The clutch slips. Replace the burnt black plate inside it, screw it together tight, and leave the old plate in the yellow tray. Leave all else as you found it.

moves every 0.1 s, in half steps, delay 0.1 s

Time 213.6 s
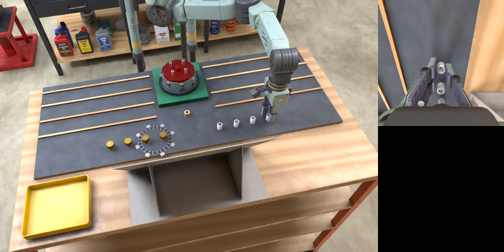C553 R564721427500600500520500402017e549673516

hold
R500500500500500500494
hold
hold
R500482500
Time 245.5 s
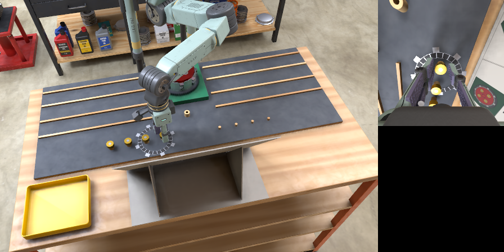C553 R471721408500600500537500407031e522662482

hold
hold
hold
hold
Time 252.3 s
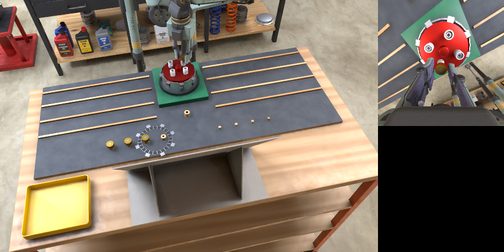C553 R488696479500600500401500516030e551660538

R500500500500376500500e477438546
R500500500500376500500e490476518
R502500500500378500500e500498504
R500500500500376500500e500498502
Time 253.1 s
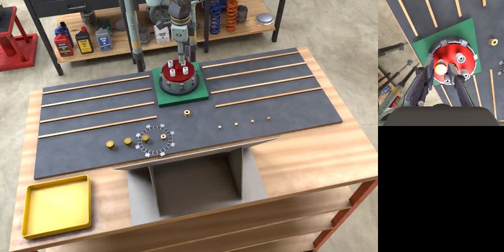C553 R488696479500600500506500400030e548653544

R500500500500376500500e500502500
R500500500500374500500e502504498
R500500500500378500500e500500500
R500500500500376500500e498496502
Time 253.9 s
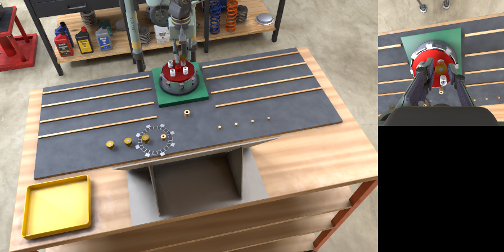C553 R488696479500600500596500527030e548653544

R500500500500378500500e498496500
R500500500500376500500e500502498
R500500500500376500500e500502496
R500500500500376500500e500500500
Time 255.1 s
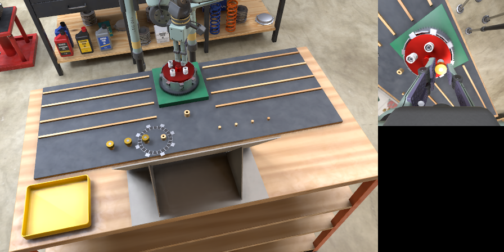C553 R488696479500600500554500584023e551661538

R500500500500628500500e502506496
R500500500500624500500e502504498
R500500500500624500500e500498502
R500500500500624500500e498494504
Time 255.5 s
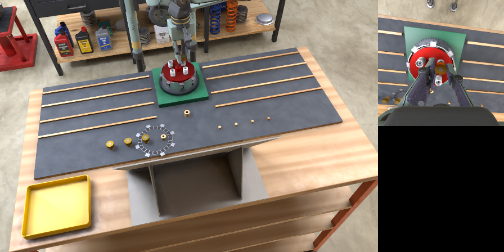C553 R488696479500600500598500520023e551662537

R500500500500622500500e498494504
R500500500500622500500e498496502
R500500500500622500500e500500502
R500500500500624500500e500502498
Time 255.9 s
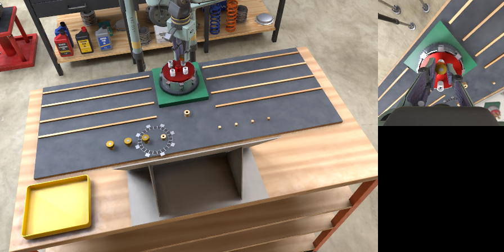C553 R488697479500600500570500428023e551661538

R500500500500624500500e502508494
R500500500500626500500e502508494
R500500500500626500500e498496502
R500500500500624500500e498494504
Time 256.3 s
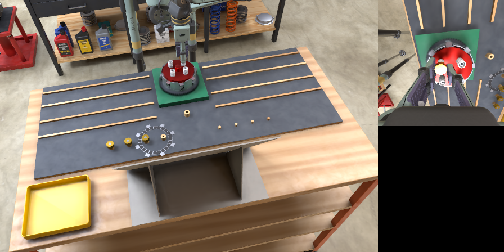C553 R488697479500600500487500401023e551662538

R500500500500622500500e500500500
R500500500500626500500e500500498
R500500500500624500500e500498500
R500500500500626500500e500500500
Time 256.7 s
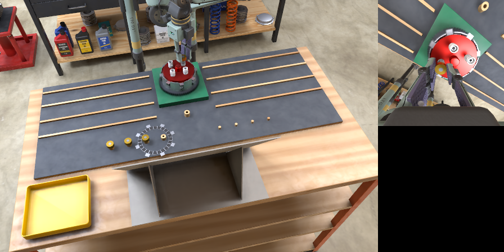C553 R488697479500600500415500447023e551661538

R500500500500626500500e500500500
R500500500500624500500e502512490
R500500498500616500510e502512488
R500500498500582500507e502510492
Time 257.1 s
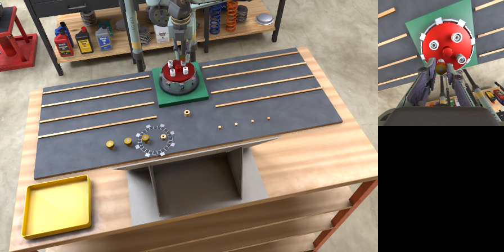C553 R488697479500600500405500531023e552663536

R500500498500540500500
R500500500500512500500
hold
R500500502500500500500
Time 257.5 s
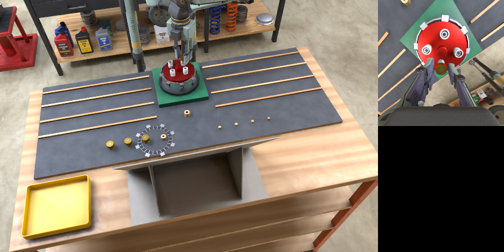C553 R488697479500600500412500548030e552664535

hold
hold
hold
R500500500500450500500
R500500500500400500500e481436548
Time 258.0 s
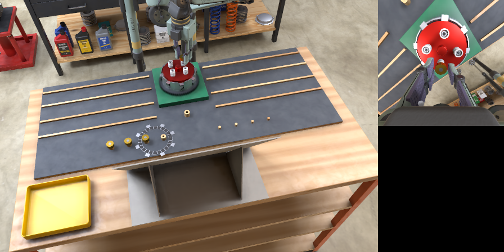C553 R488697479500600500412500548030e552664536

R500500500500378500500
R500500500500376500500e485460530
R500500500500376500500e496490508
R500500498498376500500e500500502
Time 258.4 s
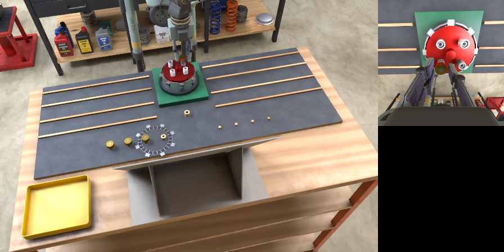C553 R488697479500600500408500461030e548653544

R500498500498376500500e498498504
R500498500500376500500e500500500
R500500500500374500500e502504496
R500502500500376500500e502504496
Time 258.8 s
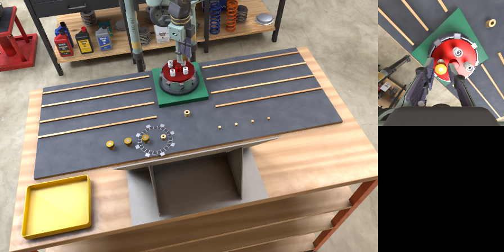C553 R488696479500600500472500404030e548652544

R500500500500376500500e502502500
R500500500500374500500e500498502
R500500500500376500500e502504498
R500500500500376500500e502504498
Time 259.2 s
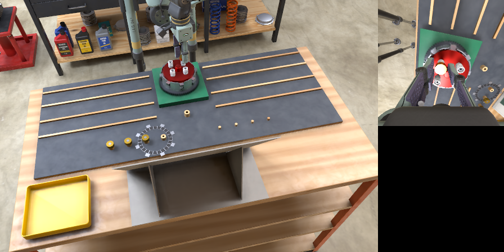C553 R488697479500600500558500418030e548653544

R500500500500376500500e500498502
R500500500500378500500e498494506
R500500500500378500500e502502500
R500500500500378500500e502504498
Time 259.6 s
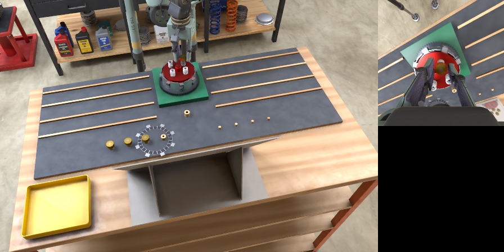C553 R488697479500600500599500483030e548652544

R500500500500376500500e500500500
R500500500500374500500e498496504
R500500500500374500500e500500500
R500500500500376500500e502504498
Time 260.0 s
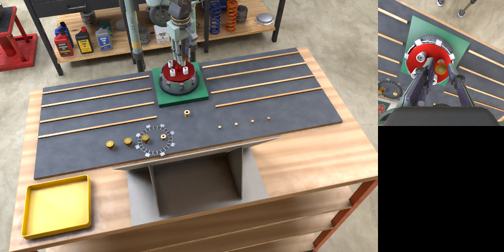C553 R488697479500600500567500574030e548652544

R500500500500378500500e500502498
R500500500500384500482e502504496
R500500500500420500500e500502496
R500500500500470500500
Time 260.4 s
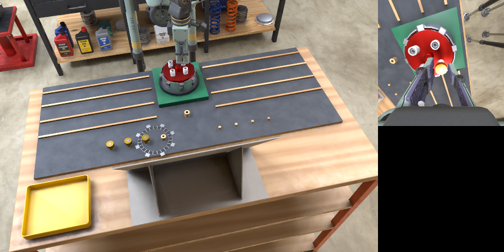C553 R488697479500600500490500599029e548653544

R500500500500536500500
R500500498500592500500
R500500498500620500500e517550462
R500500498500628500500e508526480
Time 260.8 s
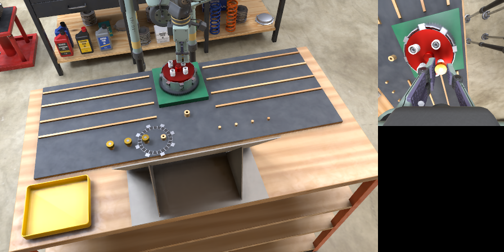C553 R488697479500600500524500597023e551660538

R500500500500626500500e502506496
R500500500500626500500e500500500
R500500500500626500500e500502498
R500500500500624500500e498494504
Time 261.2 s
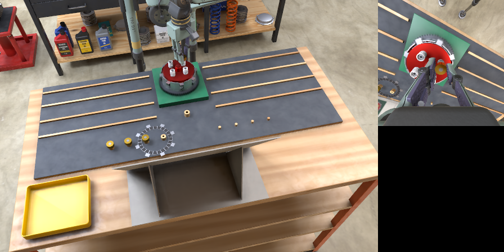C553 R488697479500600500591500542023e551661538

R500500500500626500500e498494504
R500500500500624500500e500500500
R500500500500622500500e502506496
R500500500500622500500e502506496
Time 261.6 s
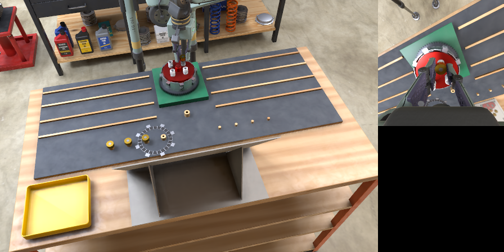C553 R488697479500600500590500456023e551661538

R500500500500626500500e500504498
R500500500500624500500e500500500
R500500500500626500500e500498502
R500500500500624500500e498494504
